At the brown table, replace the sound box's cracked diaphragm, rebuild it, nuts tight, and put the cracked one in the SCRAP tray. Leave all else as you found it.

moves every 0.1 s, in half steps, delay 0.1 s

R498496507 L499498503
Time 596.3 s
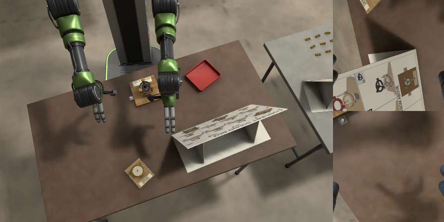C566 R434782385500600500506500400126t500425646i512574647m488574647e411696446 L508782369503588452495548588126t500575645i512426647m488426647e502720467

B501504495
B505514481
B511527464
B516539450
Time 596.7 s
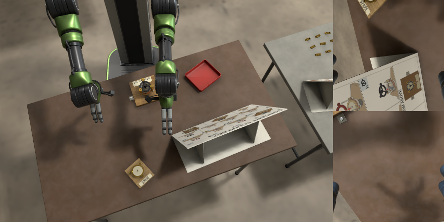C566 R430781384500600500500500400126t500425646i512574647m488574647e412695445 L502782364500588452500548588126t500575645i512426647m488426647e503719462

B520546441
L510502499 B521549437
B520547439
B517540446
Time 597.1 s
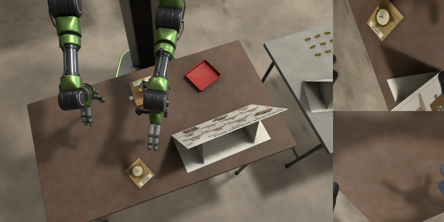C566 R424781380500600500484500401126t500425646i512574647m488574647e414695444 L492783349492588453514548587126t500575645i512426647m488426647e507719448

B513530459
B507517477
hold
hold
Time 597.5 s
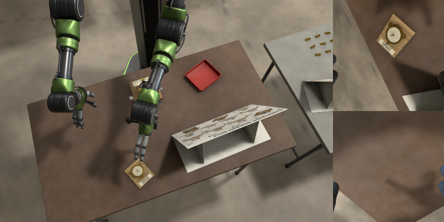C566 R417782378500600501474501403126t500425646i512574647m488574647e415696443 L482783340488588454523548585126t500575645i512426647m488426647e507720436

hold
hold
hold
hold
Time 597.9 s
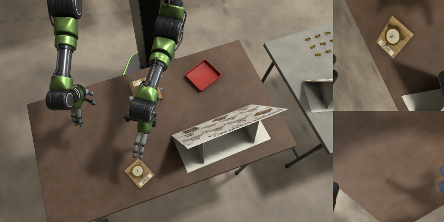C566 R417781379500600500474500403126t500425646i512574647m488574647e415695443 L482782342488588454523548585126t500575645i512426647m488426647e507720436

hold
hold
hold
hold
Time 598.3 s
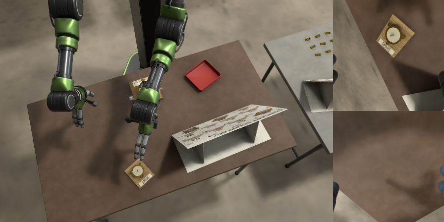C566 R417782378500600500474500403126t500425646i512574647m488574647e415695443 L483782341488588454522548585126t500575645i512426647m488426647e508720436

hold
hold
R510498505497494499500t500507500i500493500m500493500 L511500509498506501500t500492500i500508500m500508500
R521500502497488497500t500512500i500488500m500488500 L523502520497512503500t500488500i500512500m500512500
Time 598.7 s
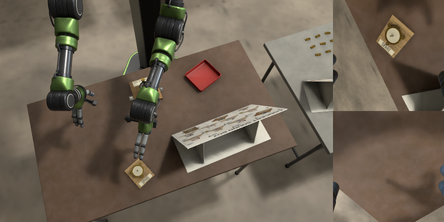C566 R418782379500600500475500403126t500427646i512572647m488572647e415695443 L483782341487588454523548585126t500573646i512428647m488428647e508720437

R533502504496478493500t500511500i500489500m500489500 L539504532494520506500t500489500i500511500m500511500
R541498504494472489500t500511499i500490499m500490499 L551504541492526507500t500489500i500511500m500511500
R545500509493466483500t500502500i500499500m500499500 L561508548492534509500t500489500i500511500m500511500
R543502511490462482500t500513501i500490501m500490501 L568508554492538509500t500489500i500511500m500511500
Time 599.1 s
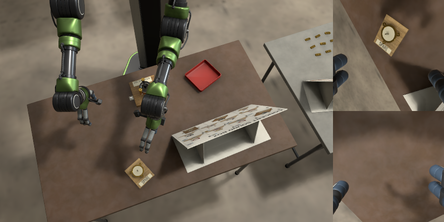C566 R423782378505600498488499401102t500440646i512559647m488559647e417693442 L489783346478585453532552579101t500560646i512441647m488441647e512726443

R542504512490460480500t500504500i500496500m500496500 L573510559492540507500t500489500i500511500m500511500
R540504513490460480500t500512501i500490501m500490501 L576510562491542505500t500497500i500502500m500502500
R537504511490460480500t500498499i500500499m500500499 L579512565490542503500t500486499i500511500m500511500
R537506511490460480500 L581512569490542503500t500500499i500501500m500501500
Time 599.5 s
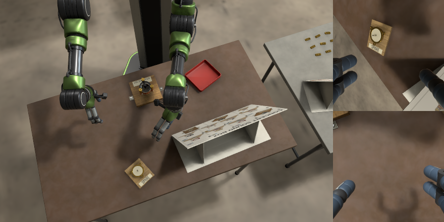C566 R431783379518598495512492401086t500449647i512552648m488552648e420701447 L502785356463582456548557566081t500550646i512451647m488451647e520734455

R538506513488460483500 L584512572489542499500t500487499i500511499m500511499
R538504513486460483500 L585512576489542497500t500503500i500499500m500499500
R540504519485460486500 L585512578487540493500
R538504520484460488500 L582512579485538492500i500496500m500496500
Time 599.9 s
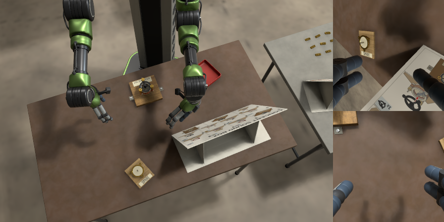C566 R440785380531595494538481409093t500444645i512554647m488554647e422709453 L519788371451579463565561545070t500544645i512457647m488457647e527740470

R541504523482460491500 L579512578484538488500
R541506523481460491500 L577510578483536486500
R541506525481460493500 L577510578486536481500
R543506528482460495500 L577510578487534479500
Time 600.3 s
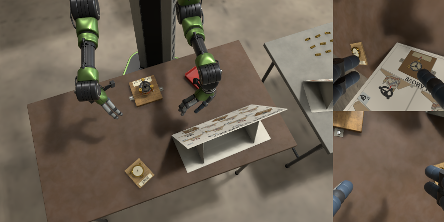C566 R446786383538592492555471422093t500444645i512554647m488554647e425716459 L532790383449579466576560525074t500546645i512455647m488455647e528743480

R543506530482458495500 L575510579488534476500
R542508533482458497500 L573510580490534474500
R540508533482458497500 L571510578493534473500
R541508535485458499500 L571510578495532470500
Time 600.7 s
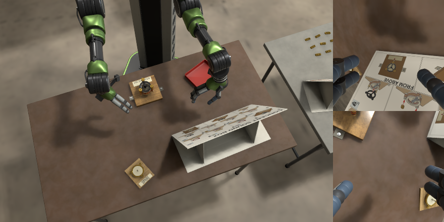C566 R454787388542591492572462442093t500444645i512554647m488554647e428723467 L546792397454584471587550504075t500547645i512455647m488455647e526744492

R539506536485458499500 L568510577497530470500
R537506539485456500500 L568508575500530468500
R534506540486456502500 L565508574503530470500
R532506540486456502500 L565508572505530469500
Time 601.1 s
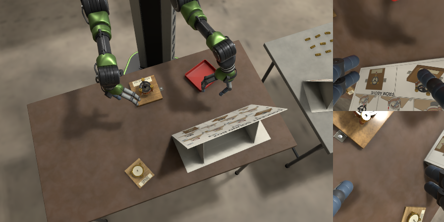C566 R462789395544590496584457468093t500444645i512554647m488554647e430728474 L559794410464591478593533485075t500547645i512455647m488455647e522744501

R530506541488458502500 L563510574507530468500
R528508543488458502500 L563508572509528468500
R526506542489458504500 L561508573511528467500
R523506541487456504500 L560508571511528469500
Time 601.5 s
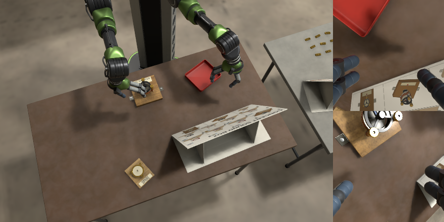C566 R467790402543590500590457495093t500444645i512554647m488554647e432732482 L571796423479597487594516469075t500547645i512455647m488455647e518744507

R522506541487456506500 L555508567512526471500
R518506543487458506500 L548508560513522475500
R517506541487458506500 L538506549512518479500
R515506539487458506500 L529504537510512484500
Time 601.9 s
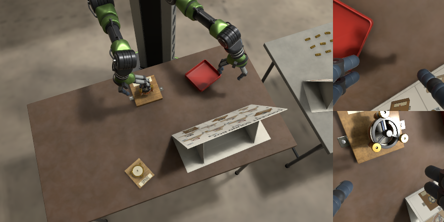C566 R471791410538592505589462526093t500444645i512554647m488554647e432736491 L582798436496600497589503454075t500547645i512455647m488455647e512743511

R513506540487456506500 L515502522505508490500
R510506539488458508500
R510506539488458510500 L501498504
R508506537487458511500
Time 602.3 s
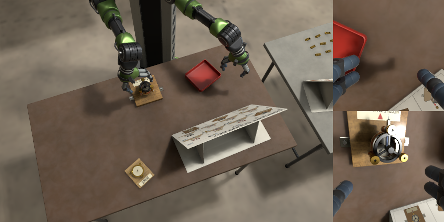C566 R474793417531595507580469551093t500444645i512554647m488554647e431739499 L585798438500600500587500451075t500547645i512455647m488455647e511743511

R508506537487458511500
R506506538489458512500
R505504536489458512500
R503506535490458514500
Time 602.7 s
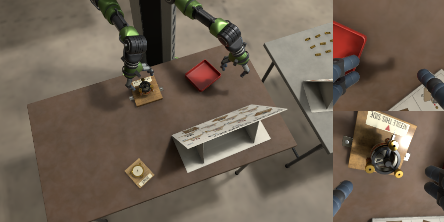C566 R475794422524597507568478570093t500444645i512554647m488554647e430741504 L585798438500600500587500451075t500547645i512455647m488455647e511743511

R500506534490458514500
R500506534488458514500
R500506532490458514500
R500506532490460516500
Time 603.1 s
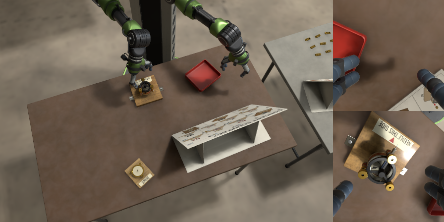C566 R475795428512599505546490588093t500444645i512554647m488554647e427743512 L585798438500600500587500451075t500547645i512455647m488455647e511743511

R498506528490462516500
R498504526492466513500
R498502520493472511500
R499502515494480508500
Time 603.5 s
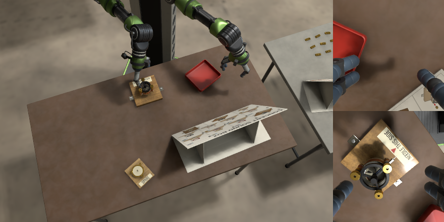C566 R475796432503600502528497596093t500444645i512554647m488554647e425743516 L585798438500600500587500451075t500547645i512455647m488455647e512743511

hold
hold
R499498503500498500500
hold
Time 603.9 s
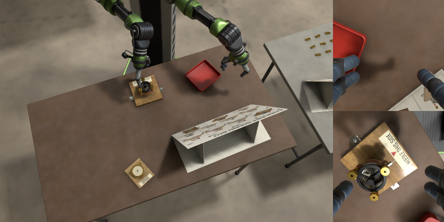C566 R474797433500600500521500598093t500444645i512554647m488554647e424744517 L585798438500600500587500451075t500547645i512455647m488455647e512743511

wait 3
R499498504
L497496505
hold
hold
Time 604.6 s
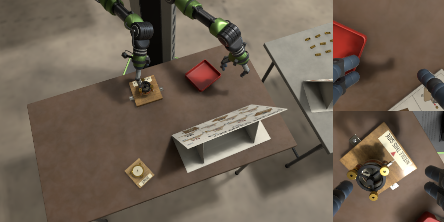C566 R474796433500600500521500598093t500444645i512554647m488554647e424744518 L585798439500600500587500451075t500547645i512455647m488455647e511743511

hold
R509506501
R522512497
R542524493
R558532490500502500500
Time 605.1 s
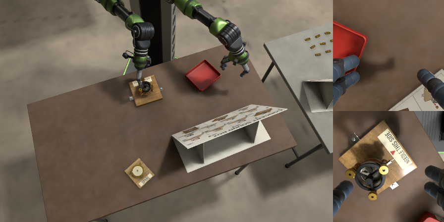C566 R477798433500600500521500598093t500444645i512554647m488554647e426743516 L584798439500600500587500451075t500547645i512455647m488455647e511742511

R560536491
R552534492
R532534496
R518530503 L499498503
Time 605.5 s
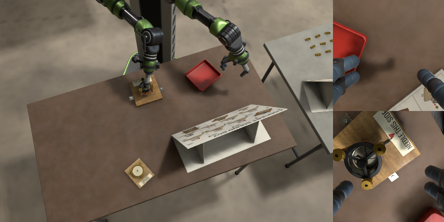C566 R486804431500600501522500598093t500444645i512554647m488554647e431742511 L585798439500600500587500451075t500547645i512455647m488455647e511742511

R511520513
R513510521
R513504527
R512500530t500501500
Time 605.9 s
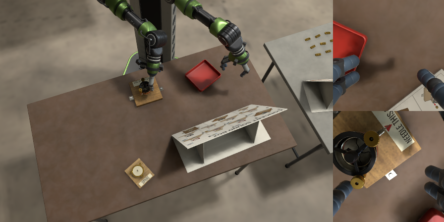C566 R489808432500600500522500598094t500443645i512554647m488554647e433742510 L585798438500600500587500451075t500547645i512455647m488455647e511742511

R508500531t500505501
R505500534t500508501
R499500536t500511502
R494500533t500513502
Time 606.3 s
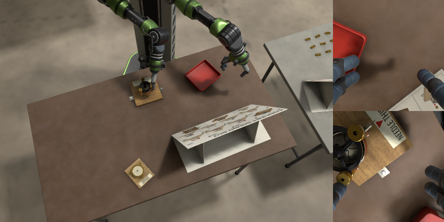C566 R492808436500600500521500598101t500436644i512554647m488554647e432742512 L585798438500600500587500451075t500547645i512455647m488455647e511743511

R501500516t500511501
R513500496
R519500473t500498500
R513500462t500495500
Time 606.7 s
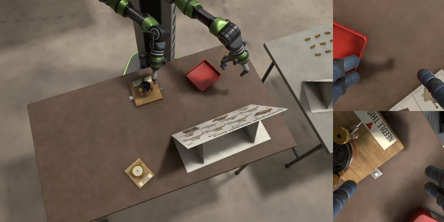C566 R493808439500600500521500598088t500450646i512554647m488554647e432742513 L584798439500600500587500451075t500547645i512455647m488455647e511742512

R496500459
R480498464
R468498479
R465496496
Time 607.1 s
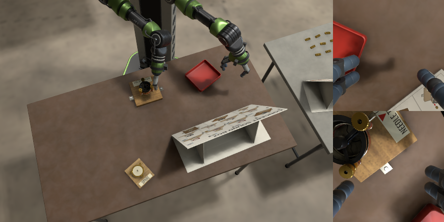C566 R493808431500600501522499598092t500445646i512554647m488554647e435741508 L585798438500600500587500451075t500547645i512455647m488455647e511743511

R478496509
R497496518
R519498526
R526498536
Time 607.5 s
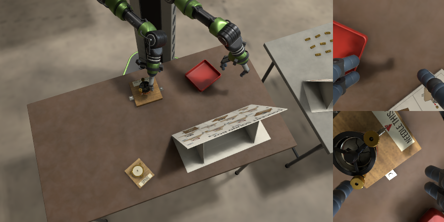C566 R489808432500600500522500598094t500444646i512554647m488554647e433742510 L584798439500600500587500451075t500547645i512455647m488455647e511743511

R508498546
R484498549t500505500
R479500538t500506500
R487502519
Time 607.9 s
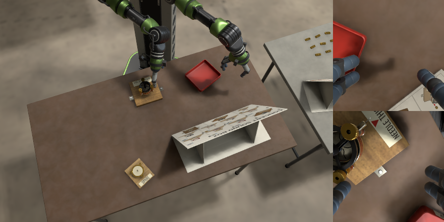C566 R492807439500600500520500598094t500444645i512554647m488554647e430743514 L585798438500600500587500451075t500547645i512455647m488455647e511742511

R517500488t500501500
R539500465t500499500
R524498457
R492498461
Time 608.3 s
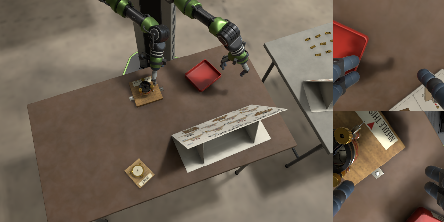C566 R493808438500600500522500598091t500446645i512554647m488554647e433742512 L584798439500600500587500451075t500547645i512455647m488455647e511742511

R456500474t500499500
R444498488
R465498503
R504498511
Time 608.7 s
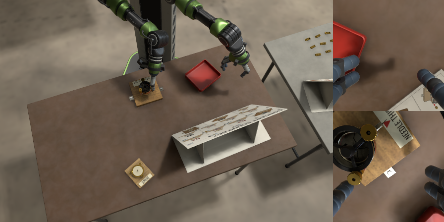C566 R489808432500600501522499598093t500444645i512554647m488554647e433742510 L585798438500600500587500451075t500547645i512455647m488455647e511742511

R530500522
R536500533
R512500544t500505501
R487498550t500507502
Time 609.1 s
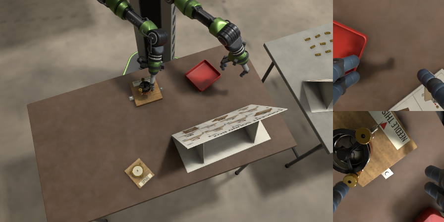C566 R491808434500600500522500598098t500439644i512554647m488554647e433742511 L584798438500600500587500451075t500547645i512455647m488455647e511743511

R479500538t500508502
R487500519t500506501
R517500488t500502500
R539498465t500499499
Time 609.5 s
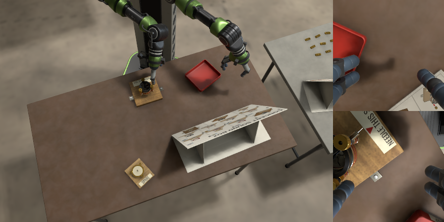C566 R490808440500600500521500598090t500447646i512554647m488554647e431743514 L585798439500600500587500451075t500547645i512455647m488455647e511742512

R524500457t500498499
R491500459t500498500
R456500474
R444498488t500499500
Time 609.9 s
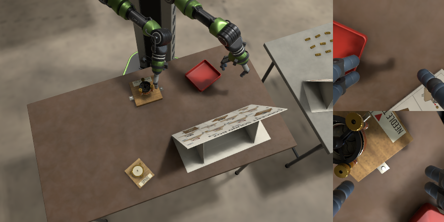C566 R493808433500600501522499598092t500445645i512554647m488554647e434741509 L585798438500600500587500451075t500547645i512455647m488455647e511743511

R468498504
R504498511
R530498522
R536498533
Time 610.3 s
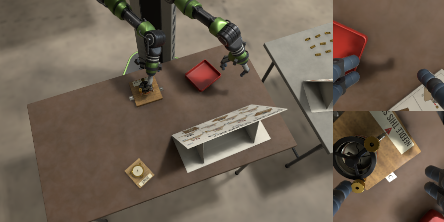C566 R489808433500600500522500598096t500442645i512554647m488554647e433742510 L584798439500600500587500451075t500547645i512455647m488455647e511743511

R512498544t500505501
R487500550t500508501
R479500538t500508501
R487502519t500506501
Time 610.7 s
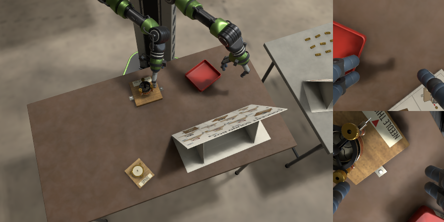C566 R492807438501600500521500598096t500442645i512554647m488554647e431742513 L585798438500600500587500451075t500547645i512455647m488455647e511743511

R517500488t500502500
R539500465t500499500
R524498457t500498500
R492498461t500498500
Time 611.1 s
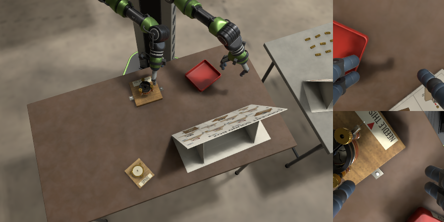C566 R494808437500600500522500598091t500447646i512554647m488554647e435741510 L584798439500600500587500451075t500547645i512455647m488455647e511743511

R456498474
R444498488t500499500
R467498502
R504498511
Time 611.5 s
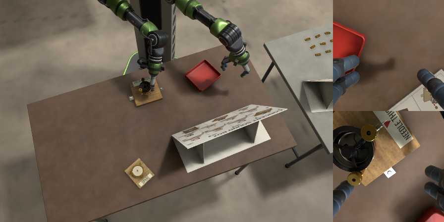C566 R488808432500600501522499598093t500444646i512554647m488554647e432742511 L585798438500600500587500451075t500547645i512455647m488455647e511742511

R530500522
R536500533
R512500544t500505500
R487498550t500507501
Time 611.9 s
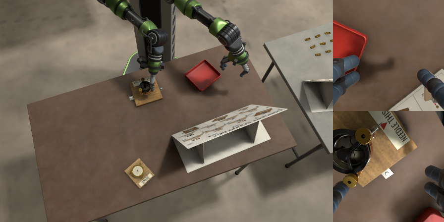C566 R491808434500600500522500598099t500439645i512554647m488554647e433742511 L584798438500600500587500451075t500547645i512455647m488455647e511743511

R479500538t500508501
R487500519t500506501
R515500489t500502500
R539500465t500499500
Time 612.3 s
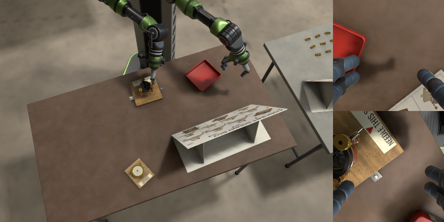C566 R490808440500600500521500598090t500447646i512554647m488554647e431743514 L585798439500600500587500451075t500547645i512455647m488455647e511742512

R526500456t500498500
R496498459t500498500
R466498471
R457498482t500499500
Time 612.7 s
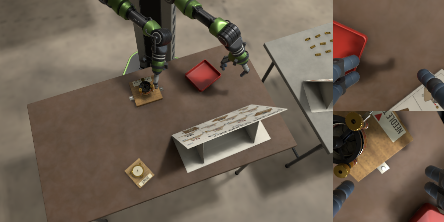C566 R494808434500600501522499598092t500446646i512554647m488554647e435741509 L585798438500600500587500451075t500547645i512455647m488455647e511743511

R465498494
hold
hold
R500500500
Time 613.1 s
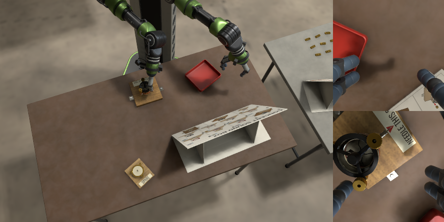C566 R488808431500600501522499598093t500445646i512554647m488554647e432742510 L584798439500600500587500451075t500547645i512455647m488455647e511742511

hold
hold
hold
R505498509
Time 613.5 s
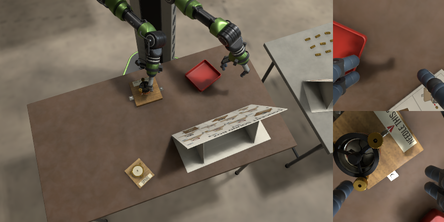C566 R488808431500600501522499598093t500445646i512554647m488554647e433742510 L585798438500600500587500451075t500547645i512455647m488455647e511743511

R514496517
R526498528
R526498536
R506500544
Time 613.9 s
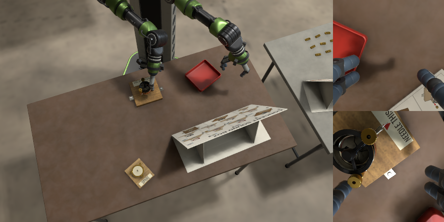C566 R490808433500600500522500598095t500443645i512554647m488554647e433742510 L585798438500600500587500451075t500547645i512455647m488455647e511743511

R482500548t500504500
R478500536
R487500519t500504500
R515500489t500501500
